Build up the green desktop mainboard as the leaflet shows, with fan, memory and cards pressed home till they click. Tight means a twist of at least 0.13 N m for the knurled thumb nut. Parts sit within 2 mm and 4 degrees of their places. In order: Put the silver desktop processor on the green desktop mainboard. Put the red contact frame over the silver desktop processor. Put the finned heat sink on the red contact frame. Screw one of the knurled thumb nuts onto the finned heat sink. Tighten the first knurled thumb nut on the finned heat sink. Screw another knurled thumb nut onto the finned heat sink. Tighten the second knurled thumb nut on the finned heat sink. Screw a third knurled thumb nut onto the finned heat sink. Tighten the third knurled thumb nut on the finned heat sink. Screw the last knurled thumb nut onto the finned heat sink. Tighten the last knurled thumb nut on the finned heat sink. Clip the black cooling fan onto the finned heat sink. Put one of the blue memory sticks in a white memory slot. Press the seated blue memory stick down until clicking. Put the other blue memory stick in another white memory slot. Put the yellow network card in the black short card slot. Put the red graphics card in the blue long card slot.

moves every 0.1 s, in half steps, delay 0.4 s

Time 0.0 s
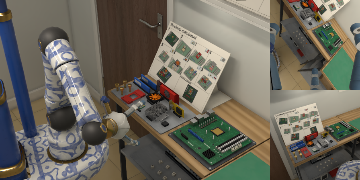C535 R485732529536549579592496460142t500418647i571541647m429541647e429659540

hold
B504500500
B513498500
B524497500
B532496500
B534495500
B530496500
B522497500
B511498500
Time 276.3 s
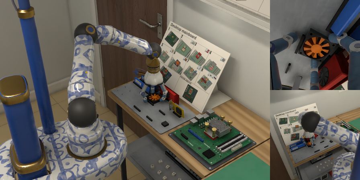C535 R511798655499600500585500553069t500453647i536518647m464519647e442700629

R506500492
R512500483
R517500477
R519500471
R520500470
R519498471
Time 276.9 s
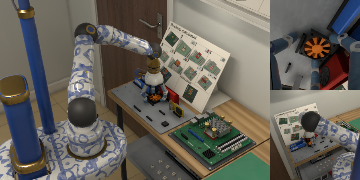C535 R512798654499600500585500553070t500453647i536520647m465521647e443700629

R517498477
R513500482
R508500488
hold
hold
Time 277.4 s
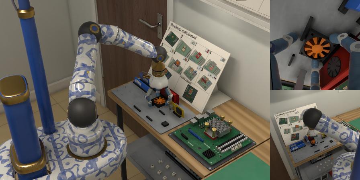C535 R517798646499600501585500553070t500453647i536520647m465521647e447698628

hold
Rt500505500i499500500m500499500
hold
Rt500505500
Rt500506499
Rt500506499
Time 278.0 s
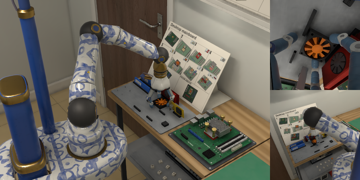C535 R518798645499600500585500553070t500453647i536520647m465521647e449697628

Rt500505500
Rt500504500
Rt500504500
Rt500505500
Rt500504500
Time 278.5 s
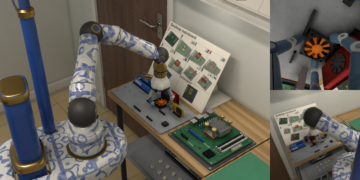C535 R518798645499600500585500553065t500462646i537521647m463520647e449697628

Rt500504500
Rt500505500
R500500500t500504499i492496498m508496498
Rt500513495i479488493m522488493
Rt500522490i467481486m533482486
Rt500524488i465481484m535481484
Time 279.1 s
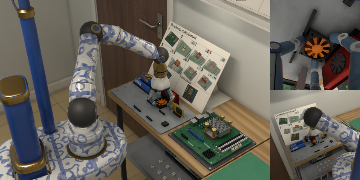C535 R518798645499600500585500553061t500470647i537521647m463520647e449697628

Rt500523489
Rm534482485
Rt500522490
hold
hold
R500486500
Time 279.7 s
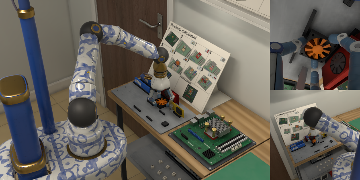C535 R518798645499600500585500553055t500473645i535519646m465519646e449698628

R500472500
R500460500e488486492
R501450498e487484490
R505442494
R515436485
R534440469
R548450451i466483484m535483484
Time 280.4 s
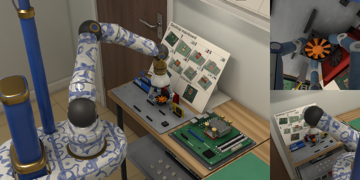C535 R518793645500600501585500553055t500473645i534519646m465519646e447695626

R559462441500498500500e540486485
R564474435e547494488
R567484434e554498487
R568488432e558502484
R569492430501500498500e560504483
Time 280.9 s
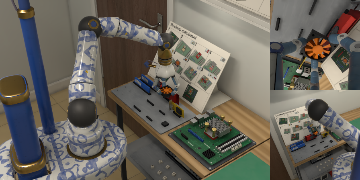C535 R525777638500600501585500553055t500473645i534519646m465519646e450688621

R568494432e561506481
R570496433e564510480
R568498432e564514478
R568498432501498498500e563516476
R568500432
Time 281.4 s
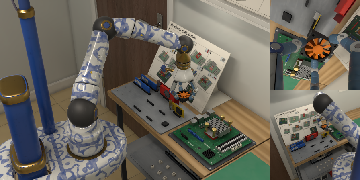C535 R543773620500600501584500554055t500473645i534519646m465519646e465688617

R565502433i465484484m535484484
R561502437
R552510447
R543518458
R523530478e527524494
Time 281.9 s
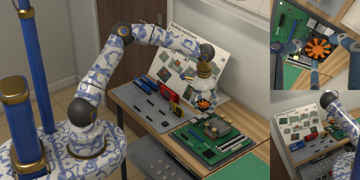C535 R562772601500600501584499555055t500473645i534519646m465519646e483692610

R506538492
R500536500
R500524500
R498514499
hold
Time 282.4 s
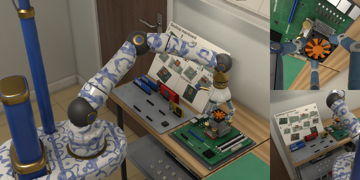C535 R575777588500600502584499555055t500473645i534520646m465519646e496698603

hold
hold
hold
R503502503499498497500
R504506506497498497500
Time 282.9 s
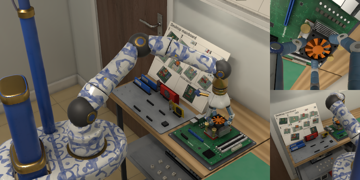C535 R575783588500600502584499555055t500473645i534520646m465519646e497700604

R503506508495498496500
R502504505
R500502500t500521491i464484484m536485484
R501504498
R500504500
R500504500
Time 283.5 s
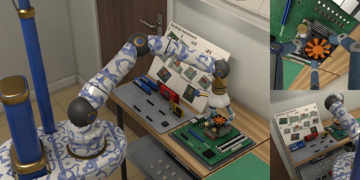C535 R575784589503600499583498556055t500473645i534520646m465519646e496701605

R498506499
R499506497
R500504500
R500504500
hold
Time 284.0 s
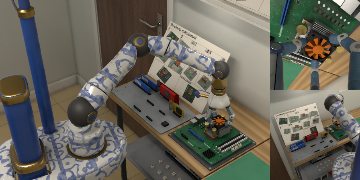C535 R575785589503600499583498556055t500473645i534520646m465520646e496701606

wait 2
R500500500
R500502500
R500506500
R500508500
R500510500
R500512500
R500514500
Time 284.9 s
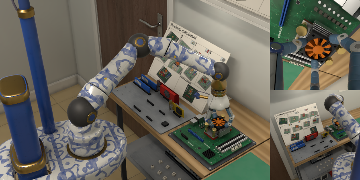C535 R575786589503600499583498556055t500473645i534520646m465520646e497702606

R500516500
R500518500t500519492i464485485
R500520500t500521490i467481485m533481485
R500522500
R502522501
R502524501
R500526500
